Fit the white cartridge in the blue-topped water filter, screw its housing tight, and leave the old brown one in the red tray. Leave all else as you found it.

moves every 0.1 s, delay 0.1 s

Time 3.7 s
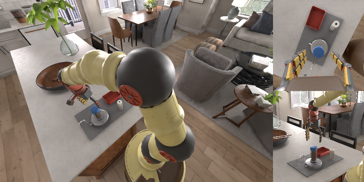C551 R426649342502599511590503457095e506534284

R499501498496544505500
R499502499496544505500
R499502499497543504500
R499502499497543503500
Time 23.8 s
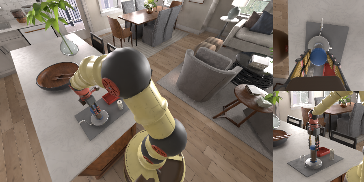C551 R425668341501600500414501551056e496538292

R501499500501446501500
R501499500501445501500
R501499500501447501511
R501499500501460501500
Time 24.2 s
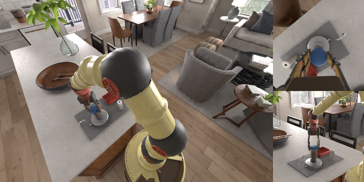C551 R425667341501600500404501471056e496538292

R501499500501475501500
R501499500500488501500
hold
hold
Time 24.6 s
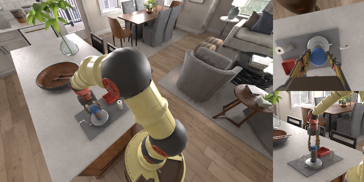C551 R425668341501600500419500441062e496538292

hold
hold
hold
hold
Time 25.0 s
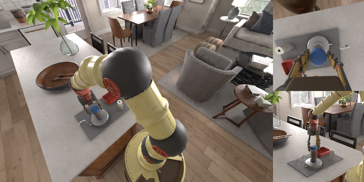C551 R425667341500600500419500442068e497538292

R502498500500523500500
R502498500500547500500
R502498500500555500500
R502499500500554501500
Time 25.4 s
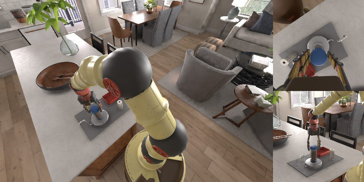C551 R425667341500600500401501483067e497538292

R502499500500554501500
R502498500500555500500
R501498500500555500500
R501499500500555501500
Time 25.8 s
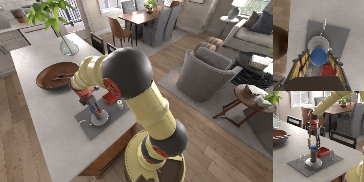C551 R425667341500600501421500562067e497538292

R502499500500555501500
R502498500499554500500
R502498500499554500500
R501499501500555501500
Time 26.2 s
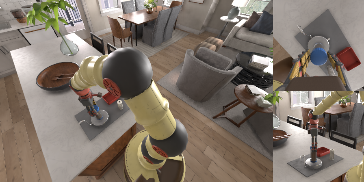C551 R425667341500600500493500600067e497538292

R501499500500555501500
R502498500500552500478
R502498500500538500500
R501498500500522501500
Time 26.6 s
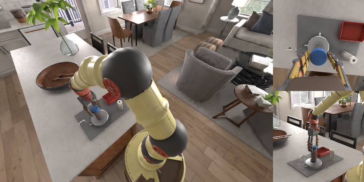C551 R425667341501600501566499575067e497538292

R502498500500510501500
hold
hold
R502499500499500500490
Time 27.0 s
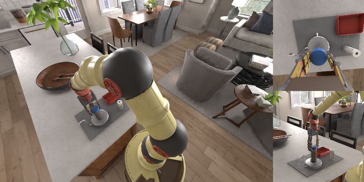C551 R425667341500600501576499565057e497538292

R502499500499500500490
R502499499500496500500
R502499499500477500500
R502499500500457500500
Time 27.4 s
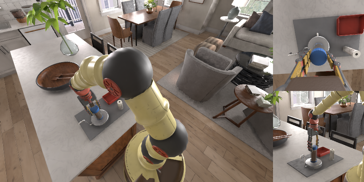C551 R425667341500600501571500570056e497538292

R502499500500448499500
R502499500500447499500
R502499500501446499500
R502499500501446499500
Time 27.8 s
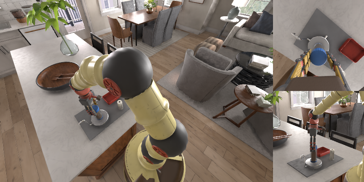C551 R425667341500600500501500600056e497538292

R502499500501447499500
R502498500501447499500
R502498500501446500500
R502497500501446500500
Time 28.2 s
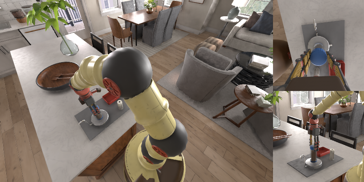C551 R425667341500600500428500569056e497538292

R502496500501446500500
R502496500501450500500
R502495500501470500500
R501496500501490500500
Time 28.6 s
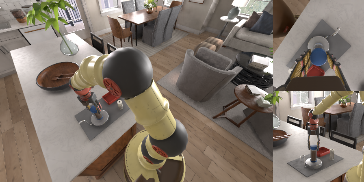C551 R426667341500600500400500501056e497538292

hold
hold
R502491500500503500500
R502482500500506501500
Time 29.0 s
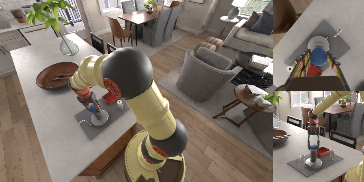C551 R425666341501600501400501498056e497538291

R502468500500510501500
R502458500500514500500
R502452500499516500500
R501452500499517500500
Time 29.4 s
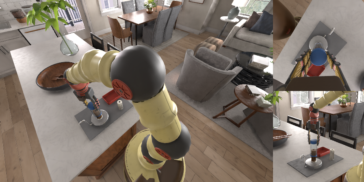C551 R425652341500600501401500516056e502535288

R497455502500518500500
R492461504500518500500
R481474508499517500500
R470487512499517500500
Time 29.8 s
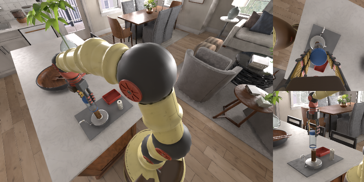C551 R422634343500600501409499541056e506533285

R464496515500518500500
R463499516500518500500
R467504514500517501500
R472509511501517502500
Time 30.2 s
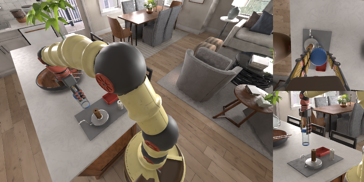C551 R407633349502600500423501564056e494536293

R479516508501518502500
R484523507500518501500
R490533505500517501500
R495540503500517501500
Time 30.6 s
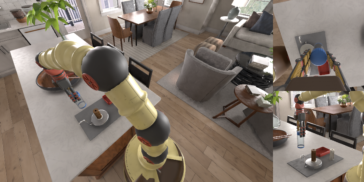C551 R397642353501600500443500582056e483541299

R500544501500518501500
R502545500501518501500
R503544500501516500500
R502540499500515500500
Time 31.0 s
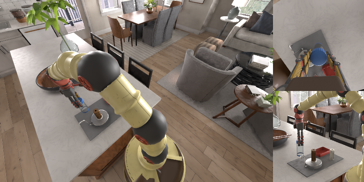C551 R396663353500600501467500595056e477546302

R502532500500511501500
R502522500500507501500
R503513500
R503507500
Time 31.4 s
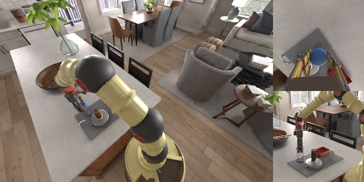C551 R396676353500600500482500598056e473550305

hold
R501499500
hold
hold
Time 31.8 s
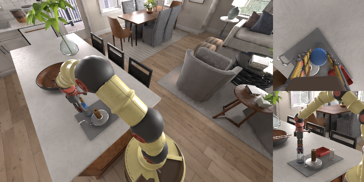C551 R396678353500600500482500598056e472551305

R502499499500500500513
hold
hold
R502499500
hold
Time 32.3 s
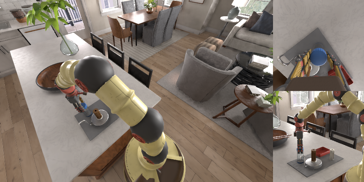C551 R396678353501600501482500598059e472551305

hold
hold
hold
R502490500500504501511
R502481500500509501500
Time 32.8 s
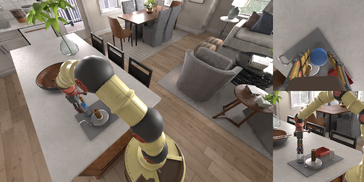C551 R396678353501600500482500598069e472551305

R502472499500514500500
R503467499500517500500
R508468497501518502500
R516475494502518504500
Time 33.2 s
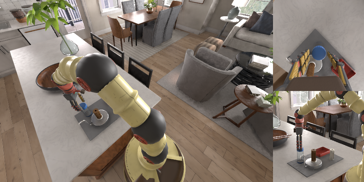C551 R396667353500600501501499600074e476547303

R527485489503517507500
R534494486504515509500
R539499484504514510500
R539500484504514510500
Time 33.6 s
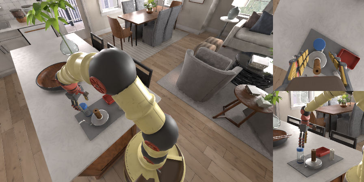C551 R406661348491599507527496596080e491540294

R539500484504514511500
R537500484503514511500
R534500486502512510500
R527500489501509508500
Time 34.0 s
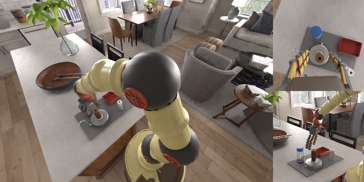C551 R422662341476596516548497588080e510535282

R518500493501506504500
R510499497501504502500
hold
hold
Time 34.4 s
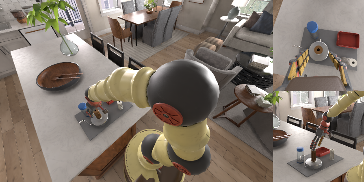C551 R430662338470593521557500582080e520535276

R500505501499500500485
R498514503
R496524505
R493528507
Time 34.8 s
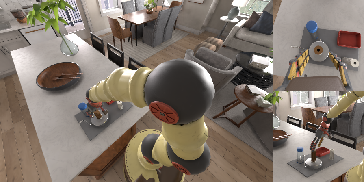C551 R429665339470593521557500582080e517535278

R493528507
R495525506501500500460
R498516504501500500460
R499507502500500501460
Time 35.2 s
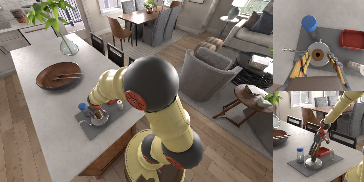C551 R426678341471593521557500582062e507538285

R501502500500500501460
R502500500500500500460
R502499500500500500460
hold
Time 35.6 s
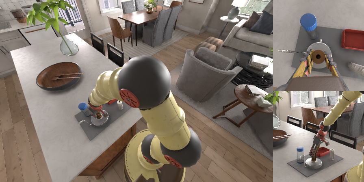C551 R425680342470593521557500582038e505539286

hold
R502491501
R502482501
R503471501
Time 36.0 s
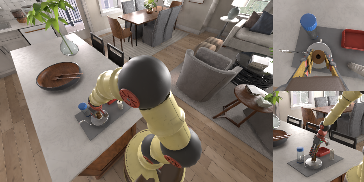C551 R425680342470593521557500582038e506539286

R504466505501501500500
R509471520501504499500
R512482537500507500500
R515493548499509500500
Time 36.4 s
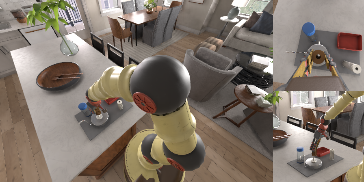C551 R427668346471593522559500580038e512536282

R516499553500511499500
R518501553501511499500
R519501552502511500500
R519501552502511500500
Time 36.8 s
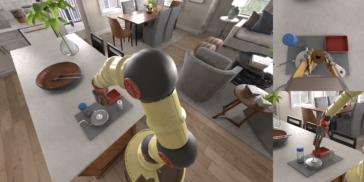C551 R432667364474594524569501572038e508537290

R519503552501511500500
R517511549501510500500
R515520543502509500500
R511531530502507500500
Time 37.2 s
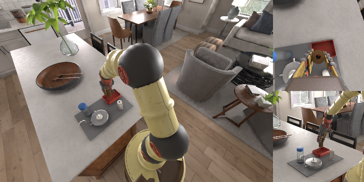C551 R441670389478594528581501559038e503540301

R507537516
R503534506501502500500
R501525500501501500500
R500515498
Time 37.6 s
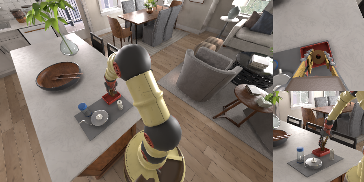C551 R444685398481593530584500554038e498547312

R501509498
hold
hold
hold
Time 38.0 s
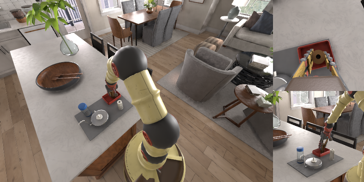C551 R444690398481593531585500553038e496549315

hold
hold
R500499499
hold
R500498499
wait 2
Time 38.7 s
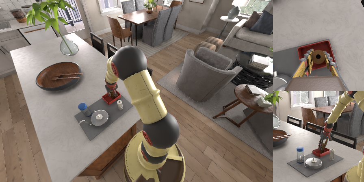C551 R444690398481593531584500553038e496549315

hold
R501498499500500500515
hold
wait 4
R501499499
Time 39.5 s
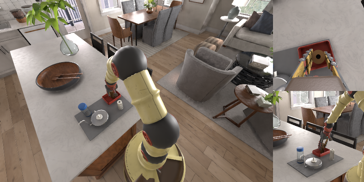C551 R444690398481593531584500553047e496549315

hold
hold
hold
R502491497500500500527
R504482494
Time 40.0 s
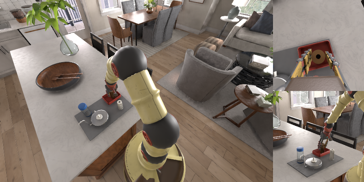C551 R444691397481593531584500553053e496549315

R507469489
R510461485
R514459480
R518465474
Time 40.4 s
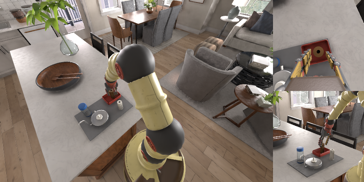C551 R446679393480593531584500554061e502543306

R524480466
R529494460
R531502457499501500500
R530504459
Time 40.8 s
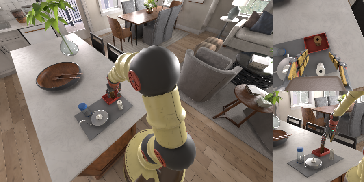C551 R456670380480593531584500554080e512537290

R525505466
R520504474
R513502484
R507500491
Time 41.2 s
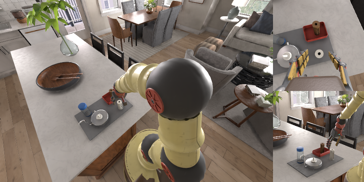C551 R466672365480593531585500553080e520536278

R503499496499501499500
R502499499
hold
hold
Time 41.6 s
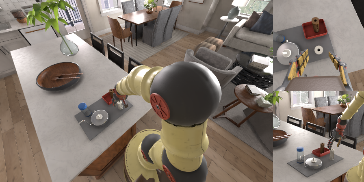C551 R468672363481593531585500552080e521536276

hold
hold
hold
R502499500
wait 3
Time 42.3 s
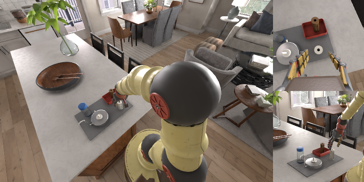C551 R468672363481593531585500552080e521536276

R500506502500500500485e496503507
R498515505
R496524508
R495529511
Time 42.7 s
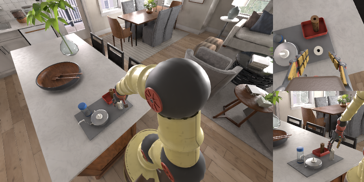C551 R467676365482593531585500552080e519536280

R496531510
R497526508501500501460
R498517505501500501460
R500508502501500500460
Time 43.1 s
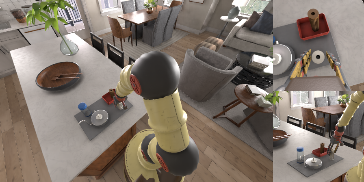C551 R465689368482594530585500552055e512540292

R501502500500500500460
R501500499500500501460
R501500499500500500490
R501500499500500500490
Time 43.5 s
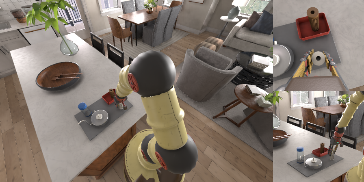C551 R465690369481593531585500552038e510541294

R501499499500500500490
hold
hold
hold
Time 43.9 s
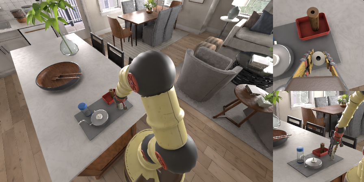C551 R465690369481593531585500552038e510541294

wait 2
R501491500
R501481500
R499467499
R496458496500498500500
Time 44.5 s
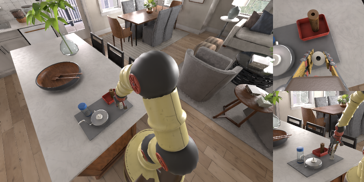C551 R465687368481593531585500552038e512540291

R488455491500496500500
R478460484499493500500
R466473477499490500500
R458486473499487500500
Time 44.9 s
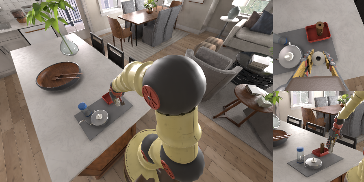C551 R459669365480593530582500557038e518535280

R455494471499486500500
R454498469499486501500
R456499469499486502500
R460499471499487502500
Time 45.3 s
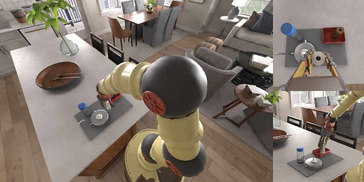C551 R440666353476594525570499571038e516535280

R467501476499490502500
R476504482500492501500
R487505491500495501500
R496505496
